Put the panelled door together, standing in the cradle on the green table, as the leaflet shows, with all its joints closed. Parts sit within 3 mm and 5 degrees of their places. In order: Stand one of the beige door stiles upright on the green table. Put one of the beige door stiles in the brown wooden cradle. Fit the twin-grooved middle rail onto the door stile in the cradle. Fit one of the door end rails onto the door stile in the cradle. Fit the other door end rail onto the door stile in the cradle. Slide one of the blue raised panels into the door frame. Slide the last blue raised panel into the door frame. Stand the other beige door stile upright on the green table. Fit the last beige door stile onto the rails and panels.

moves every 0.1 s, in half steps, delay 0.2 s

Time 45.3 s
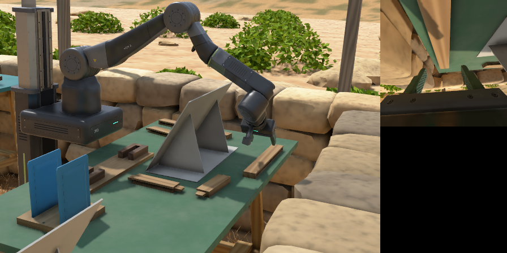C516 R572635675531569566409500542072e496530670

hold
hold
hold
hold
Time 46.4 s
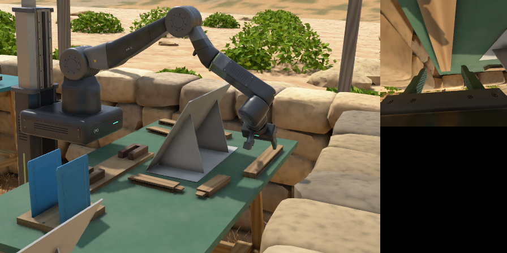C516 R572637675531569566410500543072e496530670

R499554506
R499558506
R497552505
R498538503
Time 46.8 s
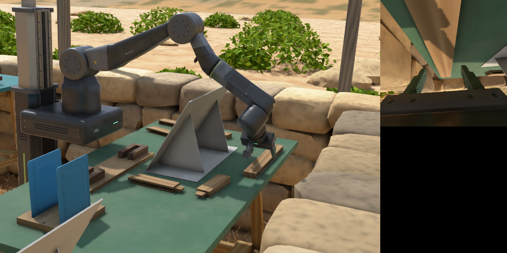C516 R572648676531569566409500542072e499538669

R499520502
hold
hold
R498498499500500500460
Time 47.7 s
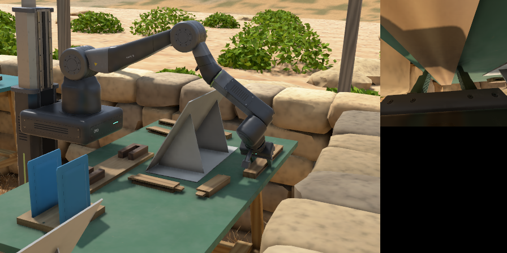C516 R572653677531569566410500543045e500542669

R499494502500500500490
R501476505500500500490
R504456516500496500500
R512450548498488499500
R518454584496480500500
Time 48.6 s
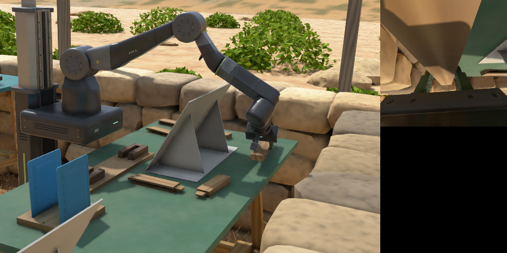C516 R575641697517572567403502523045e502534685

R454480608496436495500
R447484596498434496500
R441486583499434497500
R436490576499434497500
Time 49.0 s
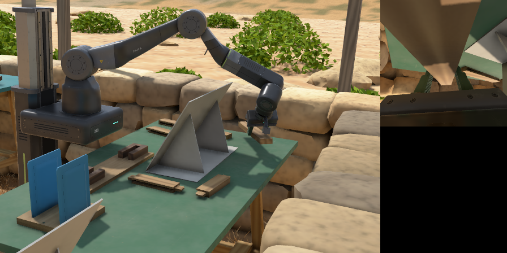C516 R568637722487576564403505475045e504533702

R432490567501434498500
R429490559504434500500
R429492551507434500500
R427494546508434502500
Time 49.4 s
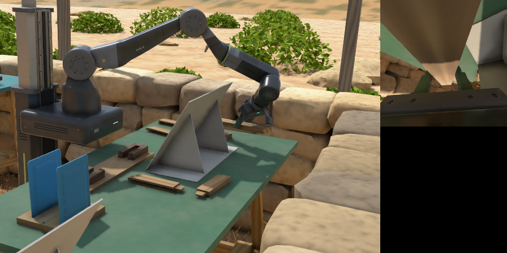C516 R554635738459577549428506431045e503533717

R428494541510434503500
R428494537510434506500
R426494532510434506500
R427494527511436509500
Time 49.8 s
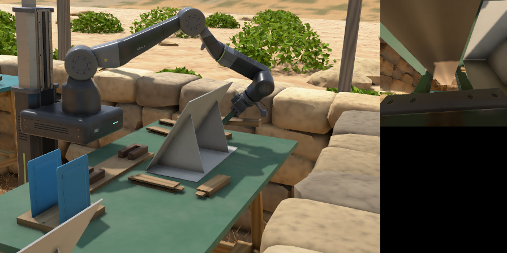C516 R538634748438573527472511405045e500533731

R428494521512436511500
R428494516513436514500
R430494513513436514500
R431494511512436516500
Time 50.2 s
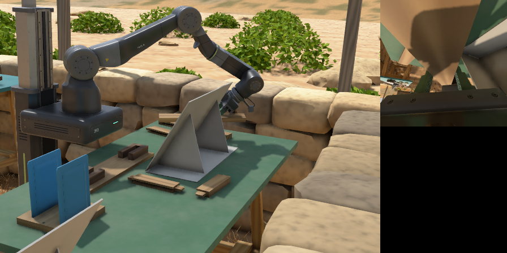C516 R523634754426567498521520404045e495533745

R431494509512438519500
R433494505510438522500
R436492500509438524500
R435492497508440526500
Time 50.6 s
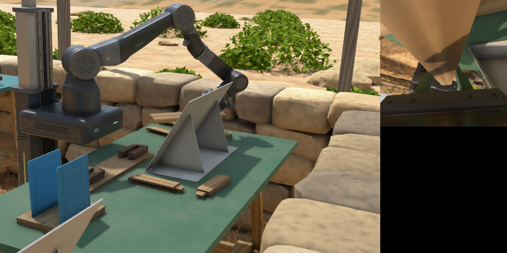C516 R508633756427559467560534427045e487531759

R437492494507442527500
R438494492505442531500
R439492490503442532500
R441492487500442532500
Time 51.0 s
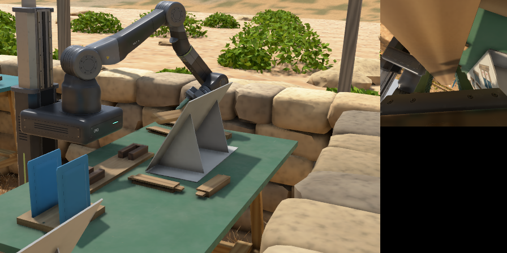C516 R494632755438549438577552463045e477529771

R442492485499442534500
R443492483496444535500
R445490480492446537500
R447490476490446538500
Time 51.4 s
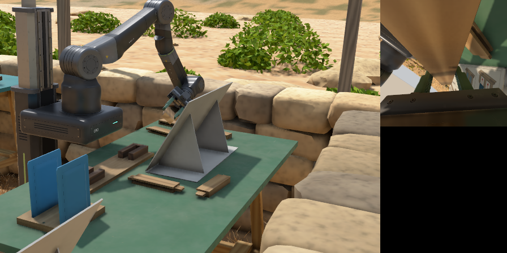C516 R481630753461536415570571498045e464528783

R448490475487448539500
R448490475484450539500
R451490472480450539500
R452490470476452537500
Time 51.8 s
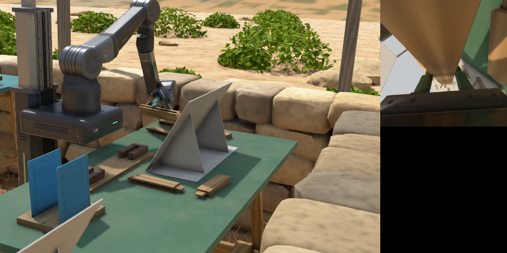C516 R469629747492521403542589515045e448529793

R455490470476456534500
R460490470475462532500
R470494476480472523500
R481496485487482515500
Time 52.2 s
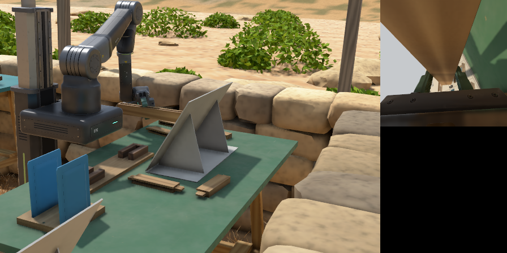C516 R459627741524505403511599508045e429534803

R491496492493490508500
hold
hold
hold
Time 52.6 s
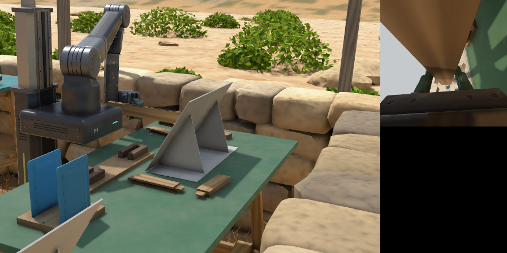C516 R455626739536500407500600500045e423536805

hold
R502500497
hold
R502500497
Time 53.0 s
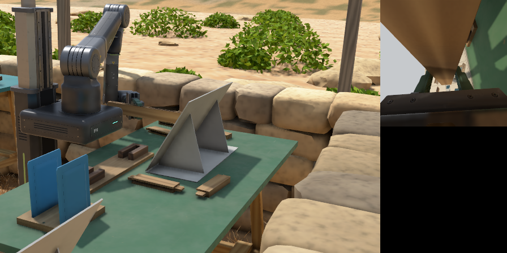C516 R455626739536500407500600500045e423536805

hold
hold
B499500500
B491498500
B478494499
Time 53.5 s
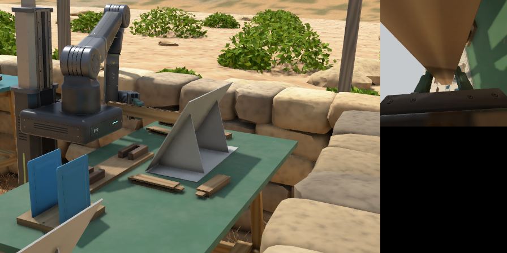C516 R456626739536500407500600500045e423537805

B464490499
B453488499
B447487499
B448486498
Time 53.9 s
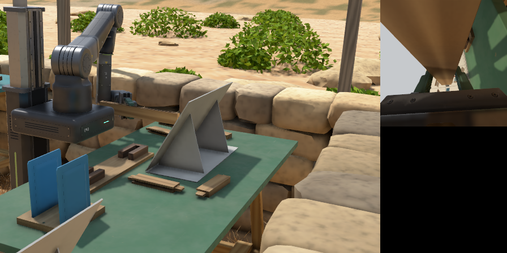C516 R441626741535500406500600500045e409536808

B455488498
B465491499
B479495500
hold
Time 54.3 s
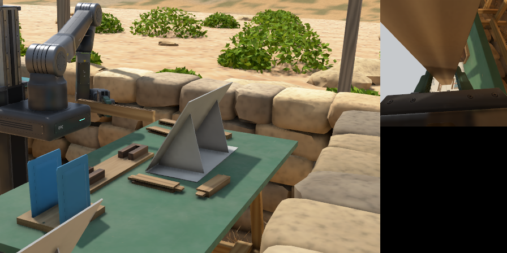C516 R420626744535500406500600500045e389537811

hold
hold
hold
hold
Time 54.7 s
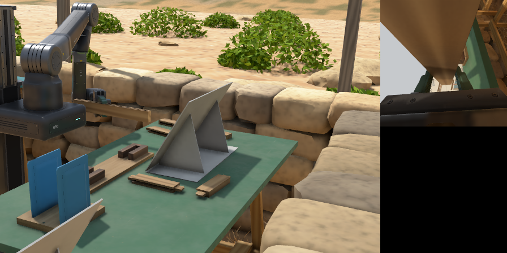C516 R419626744535500406500600500045e387537811

hold
hold
R516510509
R531524522
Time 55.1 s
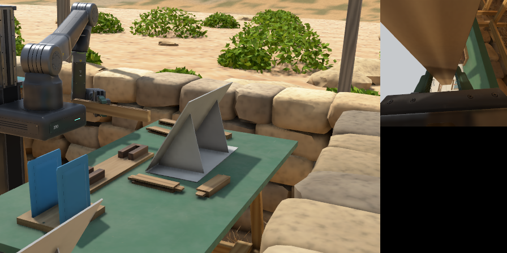C516 R419626744535500406500600500045e387536811

R551542536
R565554547
R571558550
R565556547
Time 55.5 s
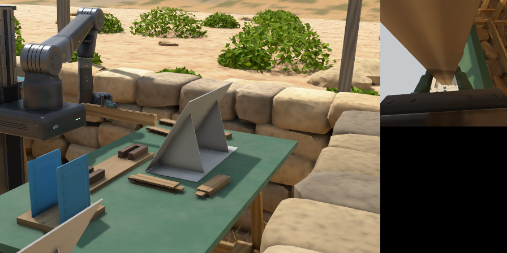C516 R429635753535500406500600500045e397545812

R548548532
R530540515
R516536505
R507530500
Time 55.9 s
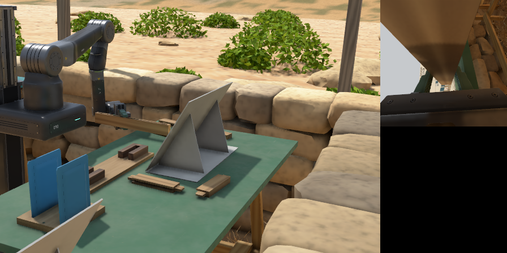C516 R440646760535500406500600500045e405556811

R504516498
R501504498
hold
hold
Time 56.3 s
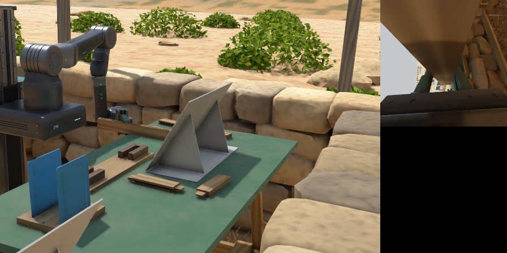C516 R441650760535500406500600500045e406560812

R501502498500500500527
hold
hold
hold
R501500498
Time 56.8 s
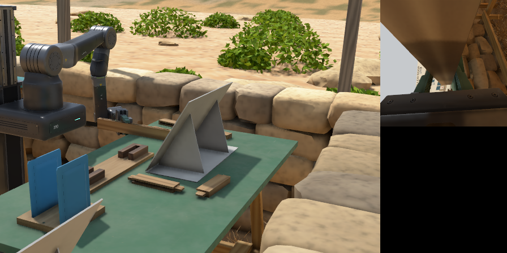C516 R441650760535499406500600499048e406561812

hold
R495498509503500499500
R490498526
R491488539515502495500
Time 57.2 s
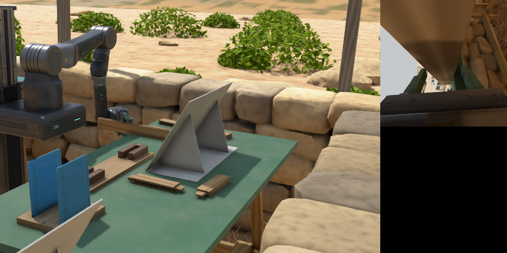C516 R441650761535500406500600500072e406560812

R501476542535506488500
R511466536549508482500
R518464524557508477500
R519464515559508474500
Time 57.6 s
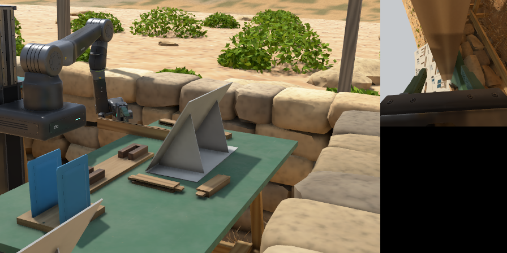C516 R441646770532519407509597523072e403547810

R520466509557508473500
R521468503555508472500
R521472496555508469500
R520476489554506466500
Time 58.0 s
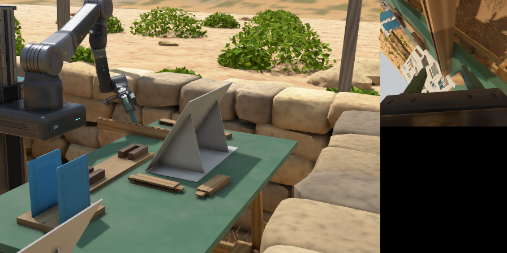C516 R445638773535550421530574560072e404522800

R520482477555504465500
R517490466550502464500
R512498459545500466500
R505508455539496472500
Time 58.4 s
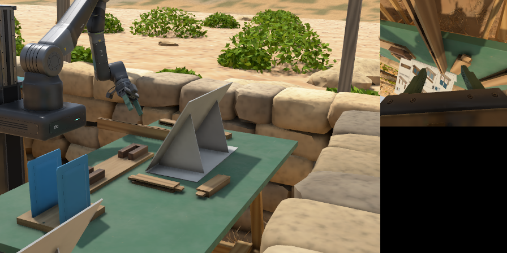C516 R450635768548567444547534581072e405507788

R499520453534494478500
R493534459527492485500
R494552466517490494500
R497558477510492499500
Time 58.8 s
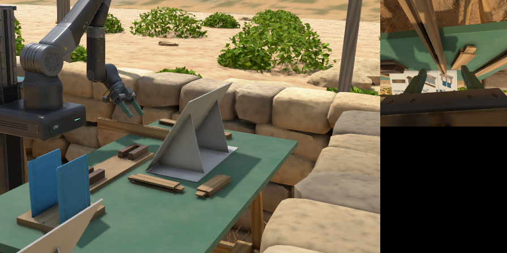C516 R450639759562570463547504588072e417508781

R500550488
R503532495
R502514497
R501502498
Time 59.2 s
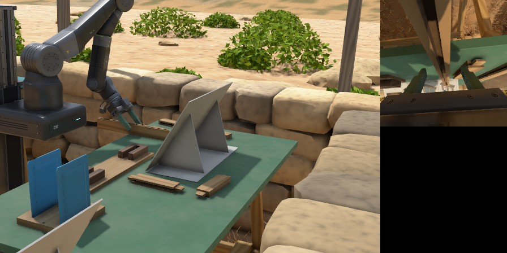C516 R449649756563571468544500590072e428519782

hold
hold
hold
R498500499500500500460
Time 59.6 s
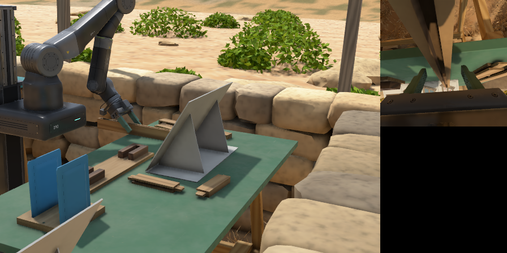C516 R450650756563571468544500590072e429520782

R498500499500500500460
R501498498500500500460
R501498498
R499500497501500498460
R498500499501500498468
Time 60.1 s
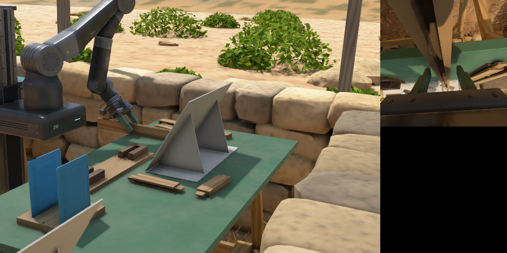C516 R450650756563571468544500590032e429520782

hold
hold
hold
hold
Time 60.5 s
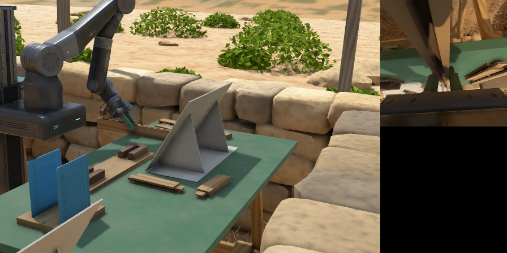C516 R450650756564570469544500590020e429520782

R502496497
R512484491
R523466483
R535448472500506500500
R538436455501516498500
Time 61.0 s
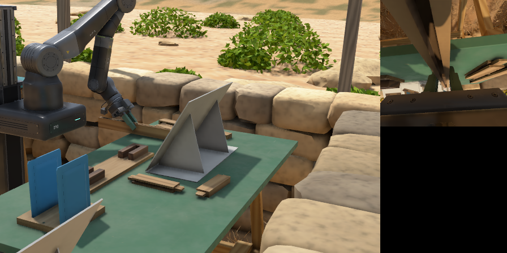C516 R452646754564570469544500590020e430516777

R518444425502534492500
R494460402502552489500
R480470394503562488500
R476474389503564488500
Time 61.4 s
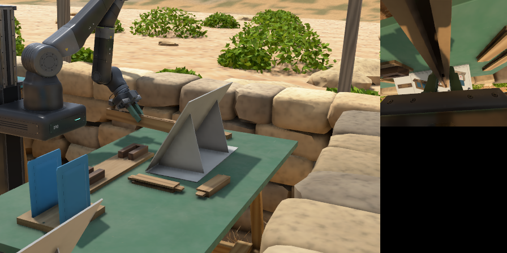C516 R457635739557569455565496576020e430505765

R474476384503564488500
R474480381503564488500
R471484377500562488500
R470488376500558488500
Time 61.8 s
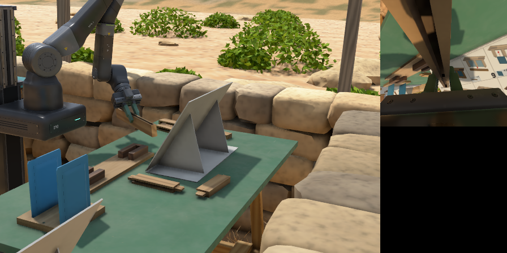C516 R452630714535566434592487537020e434501755

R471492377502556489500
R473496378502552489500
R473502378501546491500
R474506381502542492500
